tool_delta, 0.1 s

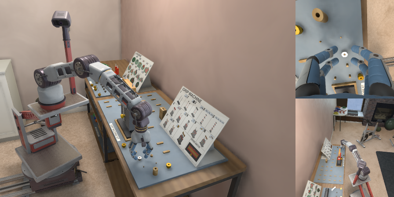R -11 733 841, 0 100 0, -97 0 -23, 33, tips 18 -24 146, 18 25 147, -18 24 146, -18 -25 147. Base. Camera 798, 2 44 90, 100 -4 0

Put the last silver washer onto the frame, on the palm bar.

R500499520500500500501t500500500i500500500m500500500r500500500 B500500500
